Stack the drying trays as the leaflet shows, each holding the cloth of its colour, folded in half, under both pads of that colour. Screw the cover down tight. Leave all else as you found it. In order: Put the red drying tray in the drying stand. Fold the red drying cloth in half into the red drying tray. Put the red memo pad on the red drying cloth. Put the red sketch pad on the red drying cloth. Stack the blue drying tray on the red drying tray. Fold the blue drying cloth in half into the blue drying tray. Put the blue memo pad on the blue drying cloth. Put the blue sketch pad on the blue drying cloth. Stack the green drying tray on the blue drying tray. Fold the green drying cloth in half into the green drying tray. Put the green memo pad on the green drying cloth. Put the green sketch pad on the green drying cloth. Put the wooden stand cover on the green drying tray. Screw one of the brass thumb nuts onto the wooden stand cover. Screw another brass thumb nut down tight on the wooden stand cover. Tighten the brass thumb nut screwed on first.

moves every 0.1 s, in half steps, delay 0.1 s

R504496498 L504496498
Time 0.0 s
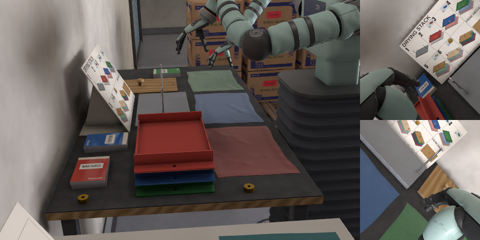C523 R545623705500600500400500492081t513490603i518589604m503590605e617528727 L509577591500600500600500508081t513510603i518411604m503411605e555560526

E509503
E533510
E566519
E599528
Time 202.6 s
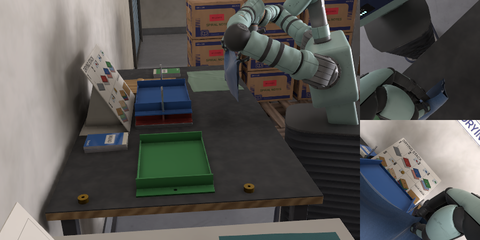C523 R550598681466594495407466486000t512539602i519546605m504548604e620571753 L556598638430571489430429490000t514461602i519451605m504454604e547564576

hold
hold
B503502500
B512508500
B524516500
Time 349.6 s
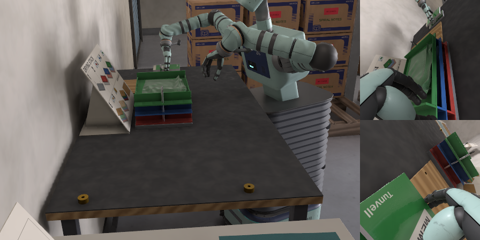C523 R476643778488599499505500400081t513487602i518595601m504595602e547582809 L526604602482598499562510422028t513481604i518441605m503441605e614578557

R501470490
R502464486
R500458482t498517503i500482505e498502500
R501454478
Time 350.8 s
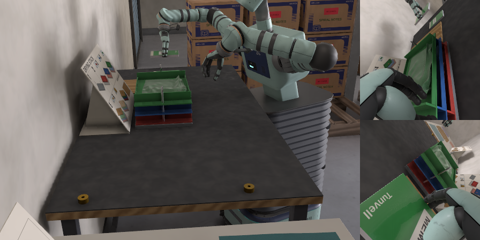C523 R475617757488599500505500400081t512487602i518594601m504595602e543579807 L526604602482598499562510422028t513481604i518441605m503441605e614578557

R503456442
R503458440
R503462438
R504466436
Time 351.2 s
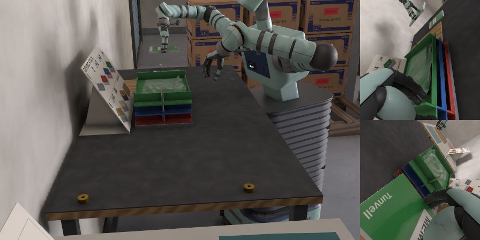C523 R475608744488599500505500400081t512487602i518594601m504595602e537576805 L526604602482598499562510422028t513481604i518441605m503441605e614578557

R502470432
R503474428498498502500
R503478426
R503480424500498502500t500517503i499482505
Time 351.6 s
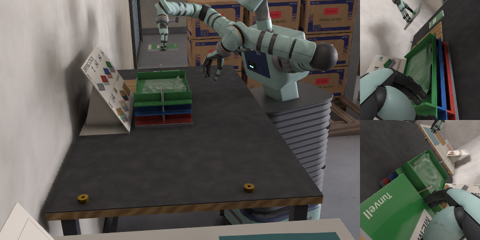C523 R475603728487599499506500400081t512487602i518594601m504595602e529573800 L526604601482598499562510422028t513481604i518441605m503441605e614578557

R503480424
R503482424
R503484424498498502500
R503488424e459478455
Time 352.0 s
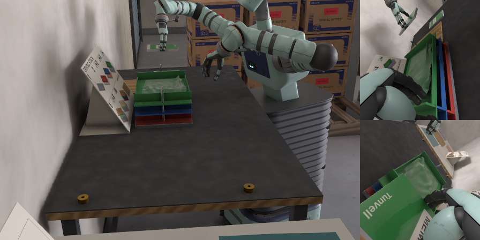C523 R475600710487599499507500400081t513487602i518595601m504595602e519569791 L526604601482598499562510422028t513481604i518441605m503441605e614578557

R505490424e460478451
R505492424e460478447
R503494424
R503496424
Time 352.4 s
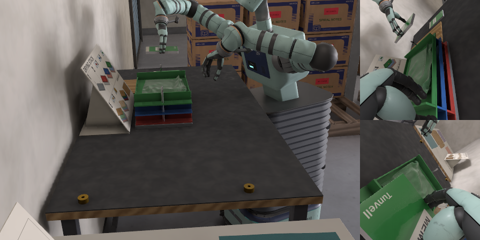C523 R475599693487599499507500400081t513487602i518595601m504595602e511564780 L527604601482598499562510422028t513481604i518441605m503441605e614578557

R505498422
R503498422
R503498424
R503498426e476484431
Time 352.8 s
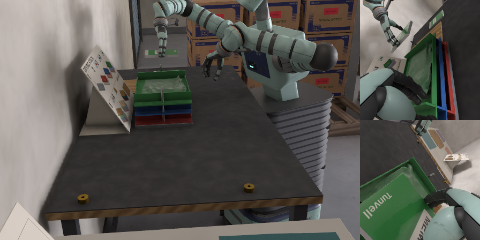C523 R476599675487599499507500400081t513487602i518595601m504595602e504561767 L526604601482598499562510422028t513481604i518441605m503441605e614578557

R503498426
R503500426
R504502430
R504506434
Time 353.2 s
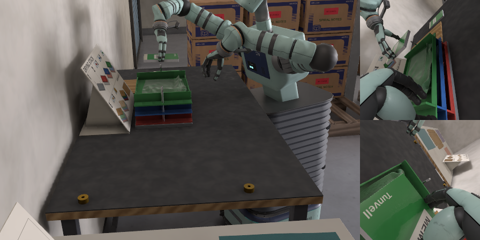C523 R476600659487599499507500400081t513487602i518595601m504595602e500559752 L527604601482598499562510422028t513481604i518441605m503441605e614578557

R502510436
R501514438
R503516440t500516503i499480505e493504439 L502496502
R503516444
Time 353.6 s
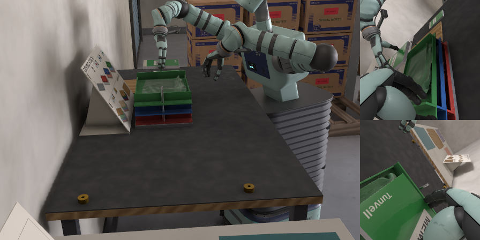C523 R477604644487599499507500400081t513487602i518594601m504595602e498559738 L527604601482598499562510422028t513481604i518441605m503441605e614578557

R502518448
R501522454
R501526462
R502528470
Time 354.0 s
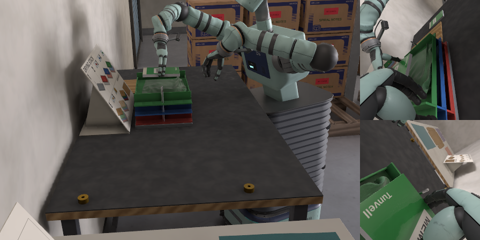C523 R477610633487599499507500400081t513487602i518594601m503594602e497562727 L527604601482598499562510422028t513481604i518441605m503441605e614578557

R502528480
R503528488
R503528494
R502522498500498500500
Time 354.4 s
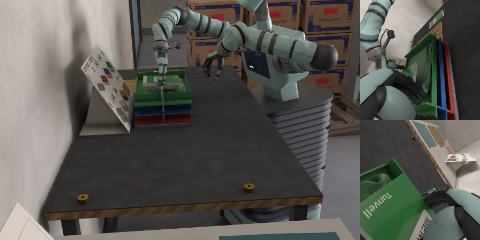C523 R477617629486599499507500400081t513487602i518594601m503594602e496566723 L527604601482598499562510422028t513481604i518441605m503441605e614578557

R502516502e497508494
R502510502
R502504502
R502500504t498516503
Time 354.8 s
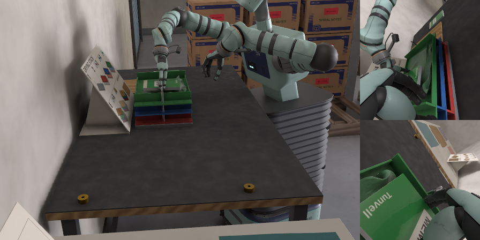C523 R477620628487599499508500400081t513487602i518594601m503594602e496566723 L527604601482598499562510422028t513481604i518441605m503441605e614578557

R502498504
hold
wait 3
R502496504
R501496506
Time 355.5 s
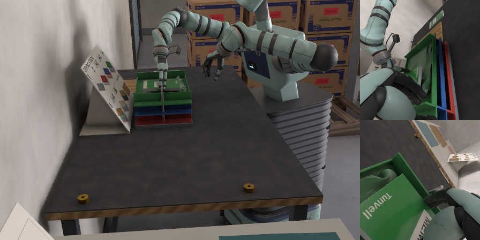C523 R477620629486599499508500400081t513486601i518594601m503594602e496567723 L527604601482598499562510422028t513481604i518441605m503441605e614578557

hold
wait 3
R502498502
R502502502
R502504504
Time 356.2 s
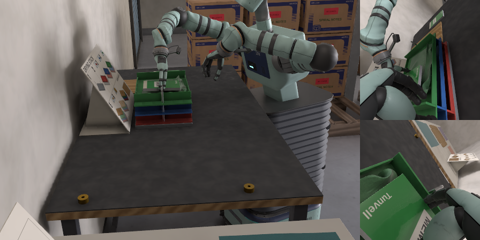C523 R477621629486599499508500400081t513486601i518594601m503594602e495567723 L527604601482598499562510422028t513481604i518441605m503441605e614578557

R502504504
R502504502
R502504502
R502504504
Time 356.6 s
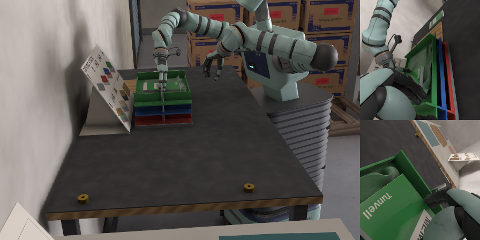C523 R477623629487599499508500400081t513486601i518594601m503594602e495568723 L527604601482598499562510422028t513481604i518441605m503441605e614578557

R502506504
R502506504
R502506502
R502504502
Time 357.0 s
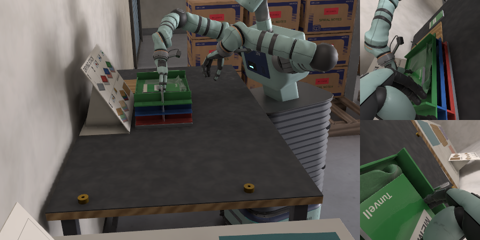C523 R477625629486599499508500400081t513486601i518594601m503594602e495569723 L527604601482598499562510422028t513481604i518441605m503441605e614578557

R502504504
R502506504
R502506502
R502504502
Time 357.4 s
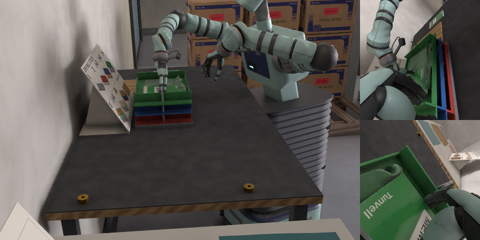C523 R477627629487599499508500400081t513486601i518594601m503594602e494570723 L527604601482598499562510422028t513481604i518441605m503441605e614578557

R502504504
R502504504
R502496502500500500500
hold
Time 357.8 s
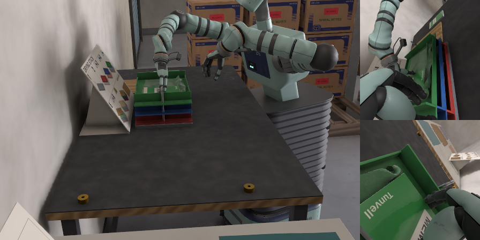C523 R477627629486599498508499400081t512486601i517594601m503594602e494570723 L527604601482598499562510422028t513481604i518441605m503441605e614578557

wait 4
Rt499514503i500482505
Rt500506502i500492503m500497501
Rt500499500i500501500m500501500
Rt500499499i500501499m500501499
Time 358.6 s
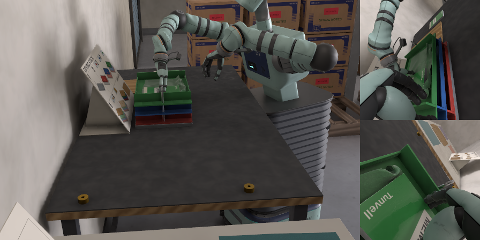C523 R477627629487599498508499400081t512483601i517595601m503595602e494570723 L527604601482598499562510422028t513481604i518441605m503441605e614578557

R502498504t500500499i500502498m500502498
Ri500501499
Rt500500499
Rt500496498i500503498m500504498
Rm500503499
